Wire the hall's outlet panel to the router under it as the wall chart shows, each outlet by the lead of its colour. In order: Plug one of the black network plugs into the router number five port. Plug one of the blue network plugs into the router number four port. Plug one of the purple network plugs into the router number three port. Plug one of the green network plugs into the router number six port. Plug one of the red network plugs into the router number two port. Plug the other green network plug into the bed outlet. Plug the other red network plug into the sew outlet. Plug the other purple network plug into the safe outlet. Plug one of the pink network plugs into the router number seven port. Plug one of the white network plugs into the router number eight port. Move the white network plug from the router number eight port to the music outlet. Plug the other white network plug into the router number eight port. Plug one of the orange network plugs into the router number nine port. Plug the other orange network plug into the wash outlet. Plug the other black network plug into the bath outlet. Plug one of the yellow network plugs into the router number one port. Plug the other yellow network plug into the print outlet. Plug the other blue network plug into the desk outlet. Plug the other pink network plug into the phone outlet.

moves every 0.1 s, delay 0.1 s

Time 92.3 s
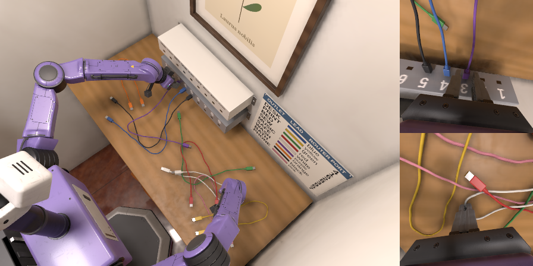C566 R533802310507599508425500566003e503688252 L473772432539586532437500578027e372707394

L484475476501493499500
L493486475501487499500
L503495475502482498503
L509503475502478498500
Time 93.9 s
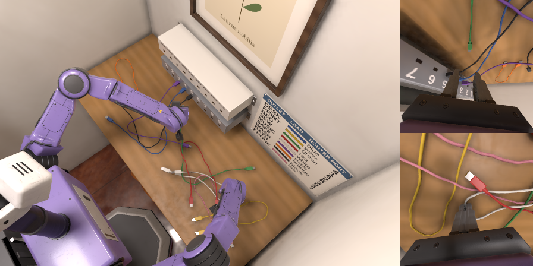C566 R533802310507599508425500566003e503688252 L478771398499577563400500499033e405691378

R500500501 L502548493501494500500e525525494
L501540496
L500527498
L500514500
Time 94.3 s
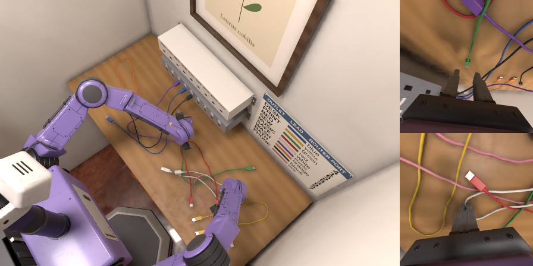C566 R533802310507599508425500566003e503688253 L479787395492577564401499488033e415699375

hold
L500502500
hold
hold
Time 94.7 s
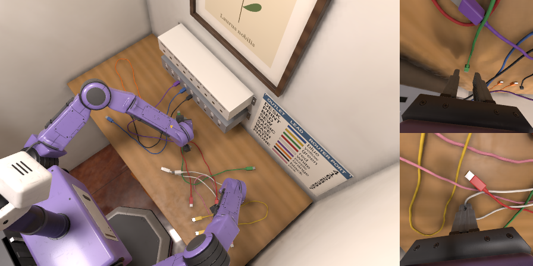C566 R533802310507599508425500566003e504688253 L480790395492576564401500489033e416701375

hold
L500499500500499500500
hold
hold
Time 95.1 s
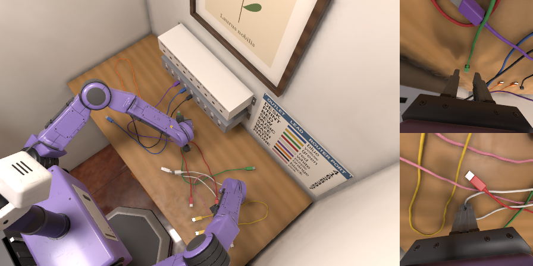C566 R533802310507599508425500566003e504688253 L480791395492577564401500489033e416701375

hold
hold
hold
hold
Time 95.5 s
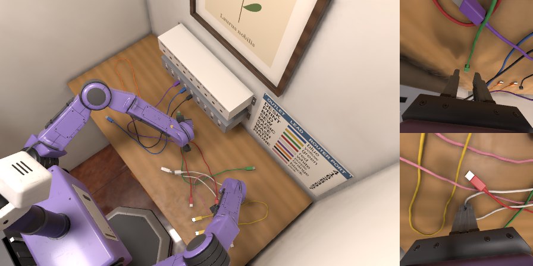C566 R533802310507599508425500566003e503688253 L480790395492577564401500488033e416701374

hold
hold
hold
hold
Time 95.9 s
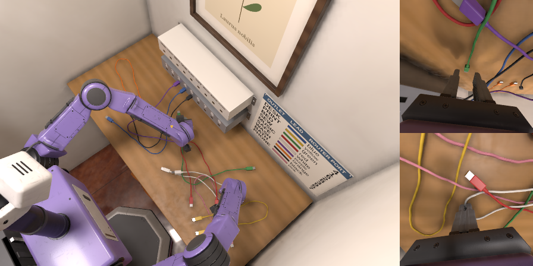C566 R533802310507599508425500566003e504688253 L480790395492577564401500488033e416701374

hold
hold
hold
hold
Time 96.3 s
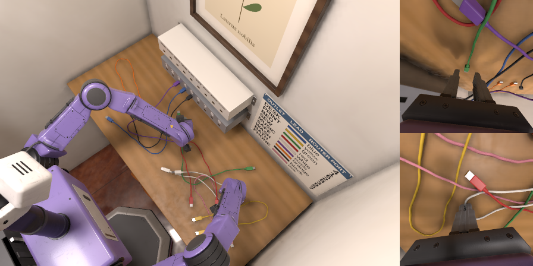C566 R533802310507599508425500566003e504688253 L480790395492577564401500488033e416701374

hold
hold
hold
hold
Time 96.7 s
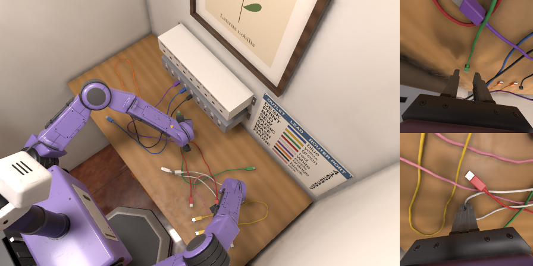C566 R533802310507599508425500566003e504688253 L480790395492577564401500488033e416701374

L499503503
L498506507500499500497
L496510514
L495513519500498500500
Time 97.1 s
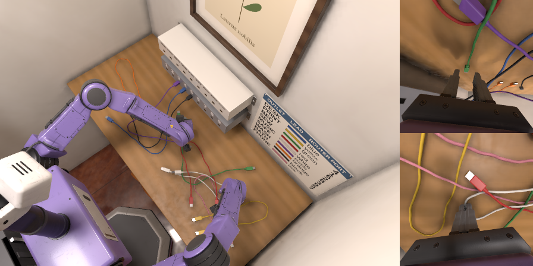C566 R533802310507599508425500566003e503688253 L479791396492577564401500488030e416702375

L494514522500498500500e494512509
L495512522500498499500
L496508518
L498505513
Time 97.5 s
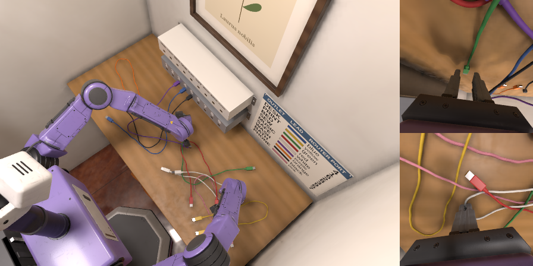C566 R533802310507599508425500566003e503688253 L478796403490577564401500485030e415706377

L499502507
hold
hold
hold
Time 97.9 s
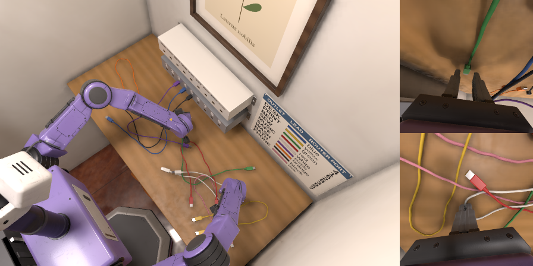C566 R533802310507599508425500566003e503688253 L477797406490577564401500485030e414707378

L500502500
L501504499
L501507499500501501500
L501508499
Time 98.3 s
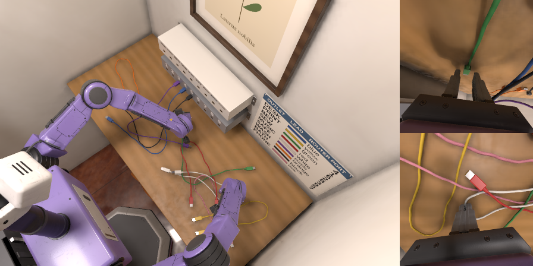C566 R533802310507599508425500566003e503688253 L477798406491577564401500485030e414707378

L500507500
L500505500
L500503500
hold
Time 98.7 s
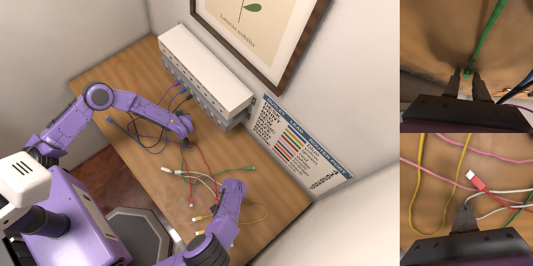C566 R533802310507599508425500566003e503688253 L477800406490577564401500486030e415709378

hold
L500501500500500500470
hold
hold
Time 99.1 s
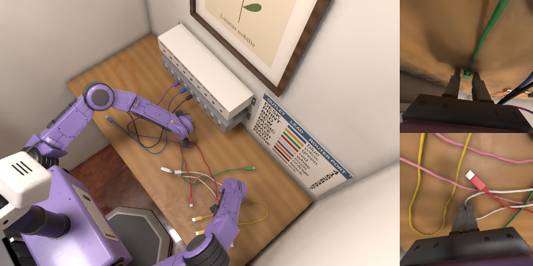C566 R533802310507599508425500566003e503688253 L478801406491576564401500486015e416709378

hold
hold
hold
hold
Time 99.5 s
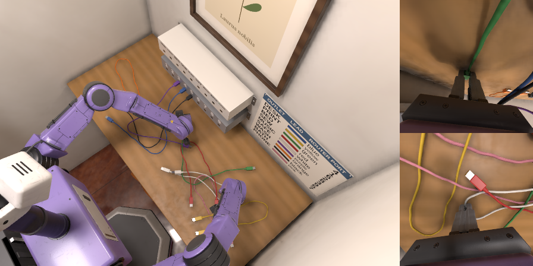C566 R533802310507599508425500566003e503688253 L478801406490576564401500486014e416709378

hold
L500500498
L500500496
L501500492
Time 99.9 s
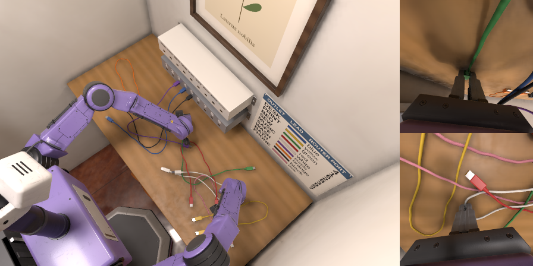C566 R533802310507599508425500566003e503688253 L478801406490576564401500486014e416709378

L502499488
L502499485e503499497
L502498484e503499497
L502498484
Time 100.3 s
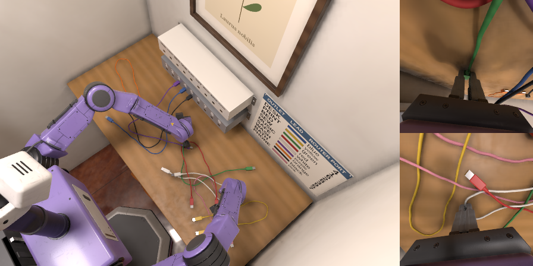C566 R533802310507599508425500566003e503688253 L478800403490576564401500486014e417708376

L502498484
L503497484
L503497484
L503494485
